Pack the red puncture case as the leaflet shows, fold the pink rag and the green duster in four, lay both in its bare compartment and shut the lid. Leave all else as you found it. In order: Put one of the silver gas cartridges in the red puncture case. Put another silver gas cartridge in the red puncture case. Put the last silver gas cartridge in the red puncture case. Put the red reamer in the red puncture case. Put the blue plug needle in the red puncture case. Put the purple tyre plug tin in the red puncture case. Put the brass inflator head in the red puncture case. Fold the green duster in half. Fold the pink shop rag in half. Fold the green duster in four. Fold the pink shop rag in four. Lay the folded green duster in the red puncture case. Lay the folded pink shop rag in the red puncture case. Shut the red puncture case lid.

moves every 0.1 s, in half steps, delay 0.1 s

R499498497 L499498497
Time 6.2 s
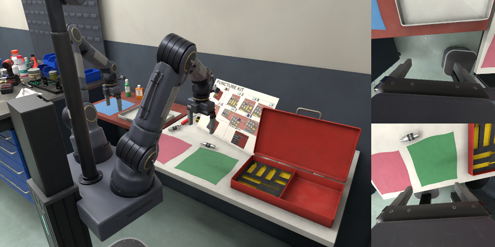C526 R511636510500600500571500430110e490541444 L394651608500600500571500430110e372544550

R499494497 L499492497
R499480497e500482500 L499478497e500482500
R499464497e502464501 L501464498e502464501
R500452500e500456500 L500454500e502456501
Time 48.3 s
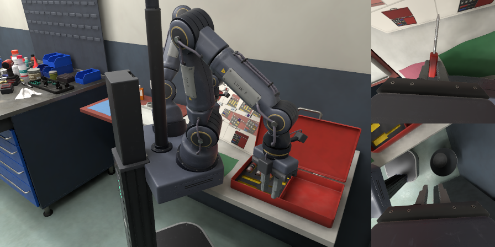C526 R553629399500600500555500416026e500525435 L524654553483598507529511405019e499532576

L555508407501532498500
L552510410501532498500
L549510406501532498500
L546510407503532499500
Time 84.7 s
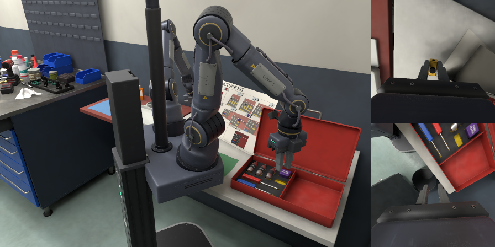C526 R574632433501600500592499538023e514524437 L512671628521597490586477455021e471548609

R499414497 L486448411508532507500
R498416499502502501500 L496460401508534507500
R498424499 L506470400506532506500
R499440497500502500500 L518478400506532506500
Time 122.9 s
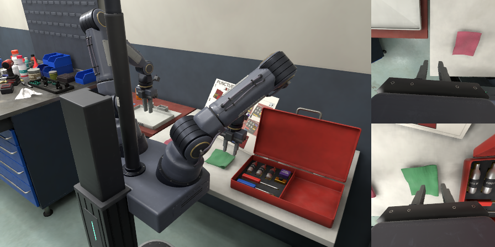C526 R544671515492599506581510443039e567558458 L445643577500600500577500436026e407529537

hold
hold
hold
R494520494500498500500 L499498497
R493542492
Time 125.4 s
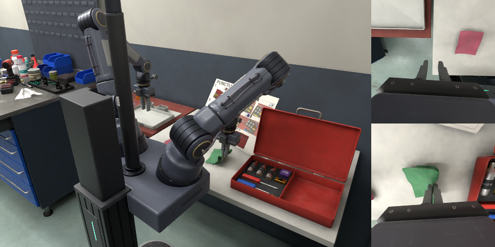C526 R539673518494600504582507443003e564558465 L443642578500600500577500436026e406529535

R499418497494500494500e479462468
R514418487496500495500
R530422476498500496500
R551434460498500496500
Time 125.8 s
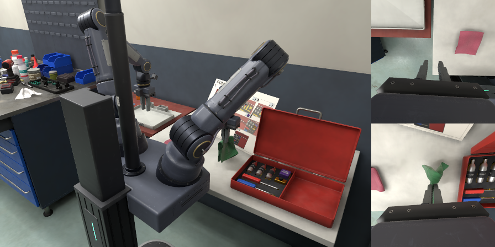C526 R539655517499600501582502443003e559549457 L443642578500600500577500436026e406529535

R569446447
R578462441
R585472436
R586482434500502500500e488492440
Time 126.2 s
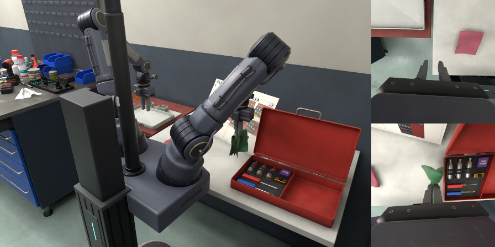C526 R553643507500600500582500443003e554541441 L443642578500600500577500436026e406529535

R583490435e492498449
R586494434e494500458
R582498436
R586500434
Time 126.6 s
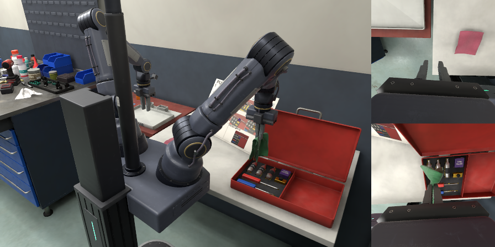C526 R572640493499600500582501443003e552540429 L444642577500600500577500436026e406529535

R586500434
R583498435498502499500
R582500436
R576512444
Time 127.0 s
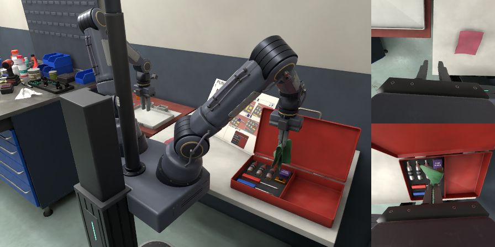C526 R591640478499600500581501442003e552542423 L444642577500600500577500436026e406529535

R566528453e530532485
R541544473e533534491
R521558491e532534500
R511562501e534534505
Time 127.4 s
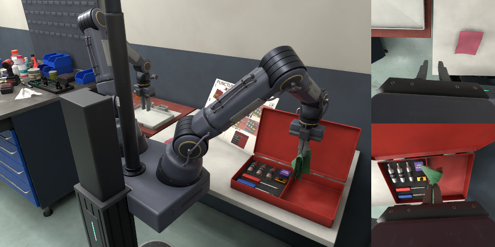C526 R605646468499600500581501442003e558548421 L444642577500600500577500436026e406529535

R509562500501502498500
R518558492
R530556483
R539548476
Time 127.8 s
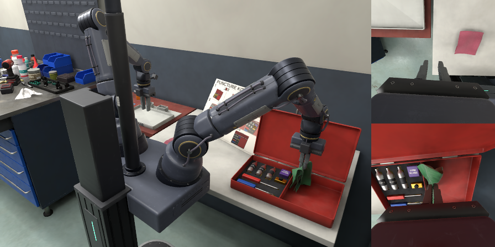C526 R610662468500600500581500441003e567558422 L444642577500600500577500436026e406529535

R542542471
R543538469
R543538469
R537532471
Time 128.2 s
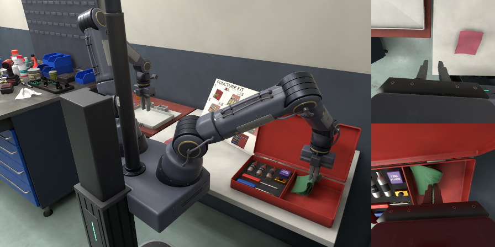C526 R619672461499600500581501441003e572567421 L444642577500600500577500436026e406529535

R535530471
R534528473
R529524477
R518514485
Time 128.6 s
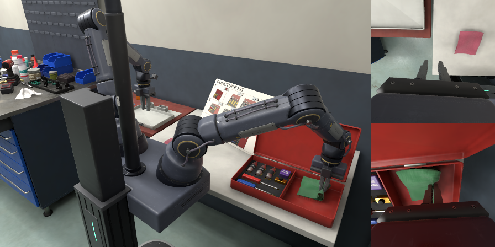C526 R627679456500600500581500441003e575575420 L444642577500600500577500436026e406529535

R505504496498500499523
hold
R497498501
hold
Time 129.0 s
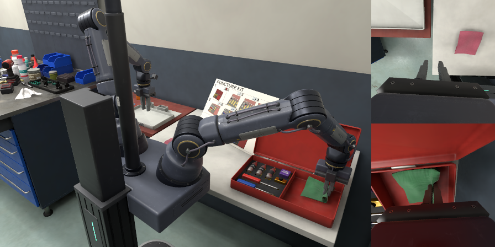C526 R629680454500600499581500441003e576575420 L444642577500600500577500436026e406529535

hold
hold
hold
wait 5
R497472501e493490489
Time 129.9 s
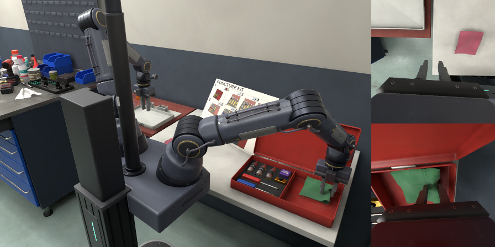C526 R629680454500600499581500441026e576575420 L444642577500600500577500436026e406529535

R495450501e485474489
R482452508
R464466523502500501503
R440482541
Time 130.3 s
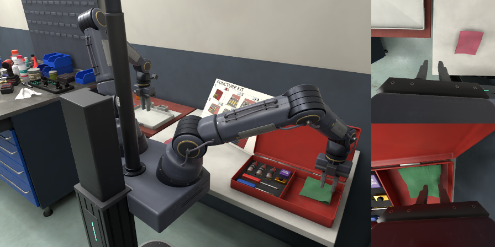C526 R627673455500600499581500441026e573570419 L444642577500600500577500436026e406529535

R418490555502500501500
R408494560
R407494562501502503500
R406494564502502504500e489476524
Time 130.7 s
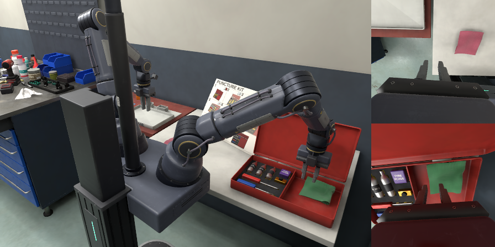C526 R611670467499600501581501441029e569562422 L444642577500600500577500436026e406529535

R407496562502500504503e491480525
R408496560e493480533
R407496562502502501500e493482540
R407496562502502501500e494486543
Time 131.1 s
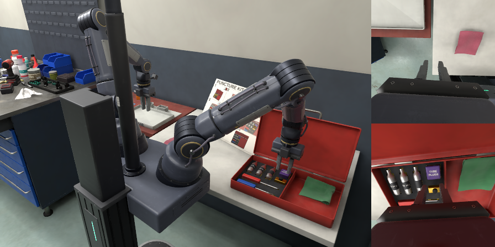C526 R591669481498600502580503441032e567556429 L444642577500600500577500436026e406529535

R410496561501500503503 L498500499
R410496561
R406498564502502501500
R405498561
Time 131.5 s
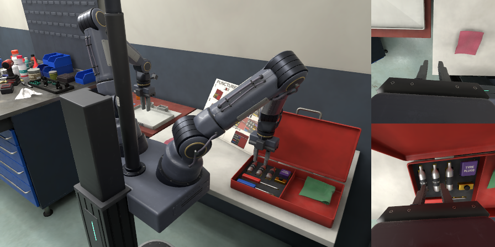C526 R569669496497600502580504440035e565553443 L444642578500600500577500436026e406529535

R407498562501502503500e495502562
R408498560e494506563
R408498560503500502503e486504568
R406496564503500502500e481504574
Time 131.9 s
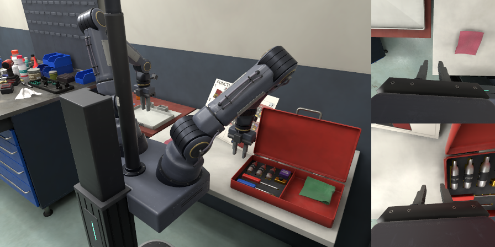C526 R551669508496600502579505439035e564553454 L444642578500600500577500436026e406529535

R408498560e478508575
R407498562501502503500e473510579
R410498561e468512576
R410498561e465514574
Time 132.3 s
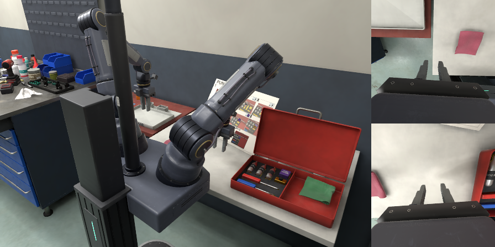C526 R530668523495600504578506438038e558554471 L444642578500600500577500436026e406529535

R408500560503500502500e458516573
R407498562503502502500e455516571
R408500560
R411502560502502504500
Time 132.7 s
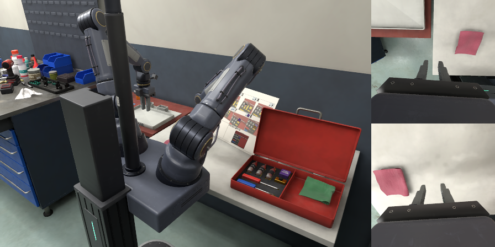C526 R508668538494600505578508437038e546559491 L443642578500600500577500436026e406529535

R411502560
R426506550
R446510534502500501500e468524537
R472506516
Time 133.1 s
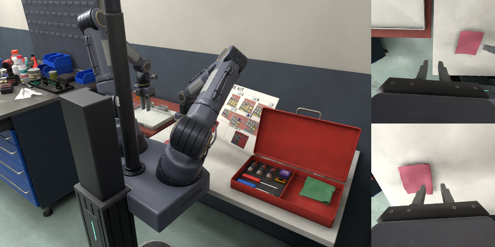C526 R492670549493600505577509437038e537562501 L443642578500600500577500436026e406529535

R494500503
hold
hold
hold
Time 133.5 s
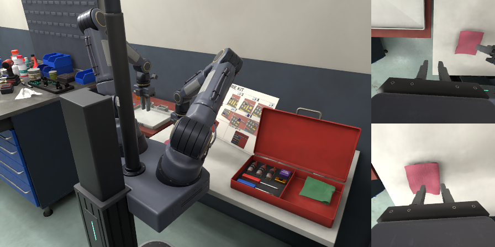C526 R488671552492600506577510437038e535564503 L443642578500600500577500436026e406529535

hold
R502498497
hold
R502498497
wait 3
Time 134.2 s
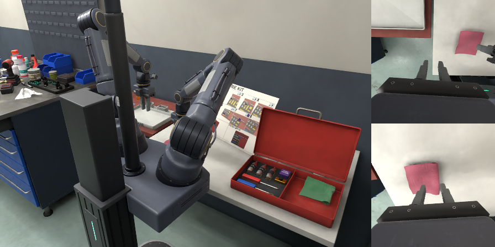C526 R488670552492600506577510437038e536564503 L443642578500600500577500436026e406529535

R503522495
R506542494
R505550496
R501546498
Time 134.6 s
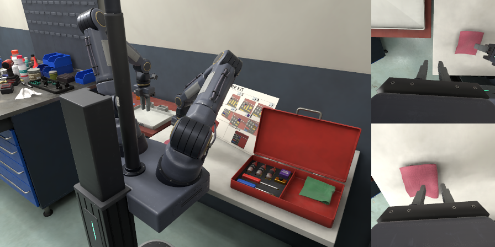C526 R489677551492600506577510437038e535566505 L443642578500600500577500436026e406529535

R499534497
R500520500502500501488
R496506502
R491500504500500500475
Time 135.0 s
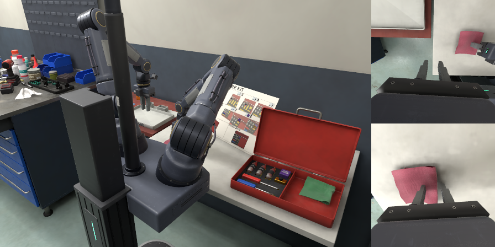C526 R489683552492599506577510437037e534571508 L443642578500600500577500436026e406529535

R487498506
R489498507500500500492
R490496506500500500493
R490496506501500498494
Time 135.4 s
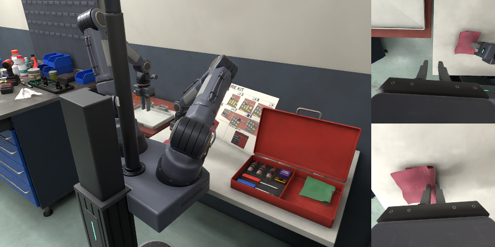C526 R486683554492599506577510437009e532572509 L443642578500600500577500436026e406529535

R494498503500500500495
hold
hold
R499502497
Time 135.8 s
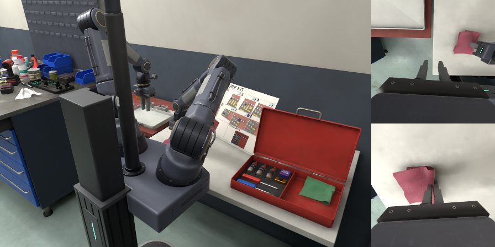C526 R486683554492600506577510437005e531572510 L443642578500600500577500436026e406529535

R499498497e504504500
R498476499499500497500e503492495
R497450501498500496500
R496432500496500495500
R495418501497500494500
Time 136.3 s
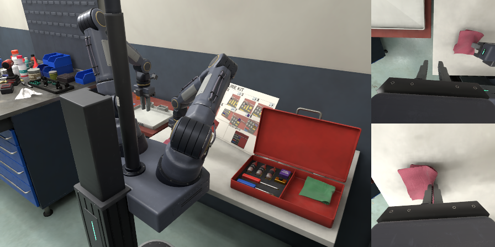C526 R485678555493600505577508437003e531570508 L443642578500600500577500436026e406529535

R496416500497500494500
R498414496496500495500e498464478
R511418485496500495500e508464470
R527424474496500495500e516460461
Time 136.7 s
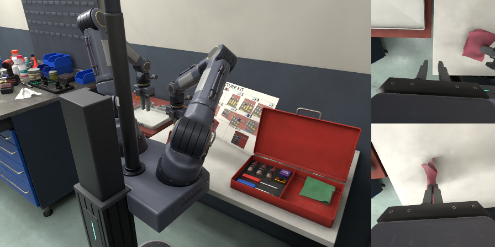C526 R484660555498600502577503437003e530560503 L443642578500600500577500436026e406529535

R546432455498498496500e530454443
R561444441499498497500e542452430
R571460432501500498500e545458422
R575472430501500498500e543462416
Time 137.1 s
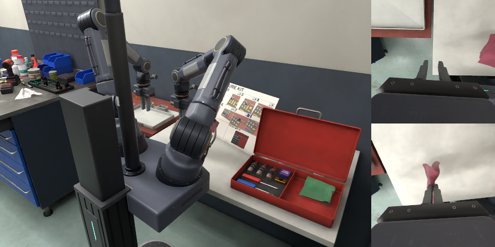C526 R493645547500600501578500437003e536550491 L443642578500600500577500436026e406529535

R574482427501498498500e539470416
R577488426501498498500e535472414
R579494425501500498500e529476413
R577498426502500497500e522478413
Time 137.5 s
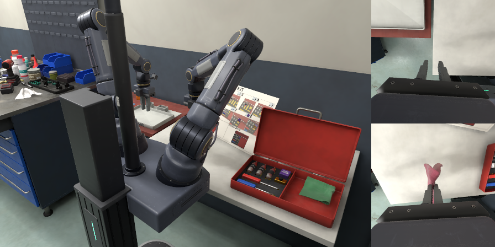C526 R510640531501600502579500438003e545543472 L443642578500600500577500436026e406529535

R576500428502498497500
R576498428
R576498428501500498500
R576500428
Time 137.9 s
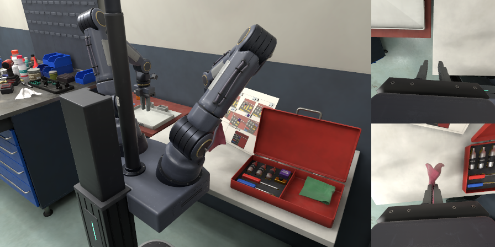C526 R529640513503600504579500439003e547537447 L443642578500600500577500436026e406529535

R576500428501498498500
R576498428501498498500
R576498428501498498500
R576498428502498497500
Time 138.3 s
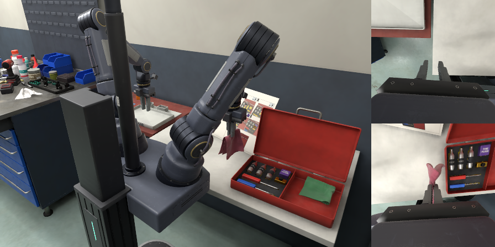C526 R544640499504600505579500439003e543534434 L444642578500600500577500436026e406529535

R577498426
R574500427501500498500
R578500427501498498500
R578498427502498497500
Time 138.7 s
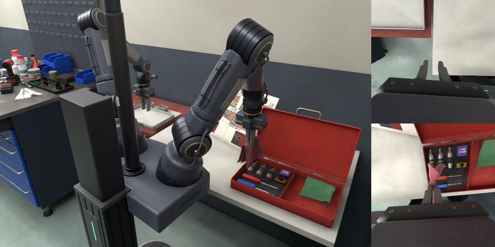C526 R563640482505600507580500440003e535531423 L444642578500600500577500436026e406529535

R577498426
R575498425501498498500
R577498426501498498500
R576500428502498497500e514512483
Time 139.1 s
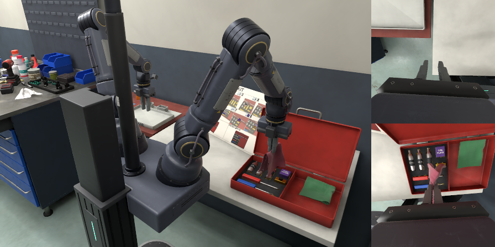C526 R578640468506600508580500441003e533530421 L444642578500600500577500436026e406529535

R564514435
R552530442501500498500
R530546464
R508556482
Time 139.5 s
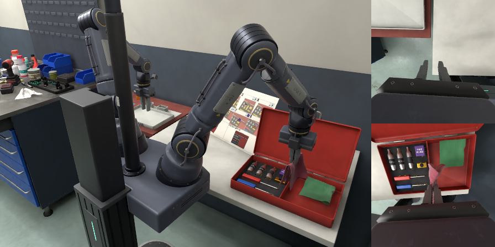C526 R594645452507599510581500441003e540535417 L444642577500600500577500436026e406529535

R500562488
R501562487
R512558479
R525554473
